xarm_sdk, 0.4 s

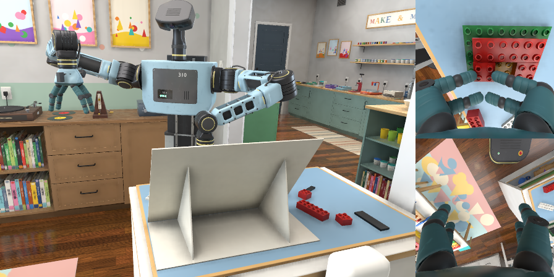R 426 -280 273, 0 0 -100, 0 100 0, 112, tips 19 -66 131, 19 66 131, -19 66 131, -19 -66 131. L 400 189 31, 0 0 -100, 97 25 0, 20, tips 19 17 109, 19 -19 110, -19 -9 105, -19 8 105. Base. Camera 1323 350 460, -95 -16 -27, -17 98 3
right.set_servo_cartesian([425.9, -280.1, 273.3, 180.0, -0.1, 180.0])
right.set_gripper_position(850)
right.move_thumb(18.6, -65.9, 131.2)
right.move_index(18.6, 65.7, 131.2)
right.move_middle(-18.6, 65.7, 131.2)
right.move_ring(-18.6, -65.7, 131.2)
left.set_servo_cartesian([400.0, 188.6, 30.7, -179.8, -0.1, 104.3])
left.set_gripper_position(149)
left.move_thumb(18.6, 17.0, 109.4)
left.move_index(18.6, -18.9, 109.8)
left.move_middle(-18.6, -9.4, 105.5)
left.move_ring(-18.6, 8.3, 105.4)
base.move(0.0, 0.0, 0.0)

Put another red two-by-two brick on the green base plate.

right.set_servo_cartesian([426.0, -280.1, 273.2, 180.0, -0.1, 180.0])
left.set_servo_cartesian([400.3, 188.9, 23.3, -179.9, -0.1, 104.3])
left.set_gripper_position(38)
left.move_thumb(18.6, 11.0, 106.1)
left.move_index(18.6, -9.0, 103.1)
left.move_middle(-18.6, -9.2, 105.3)
left.move_ring(-18.6, 8.1, 105.5)
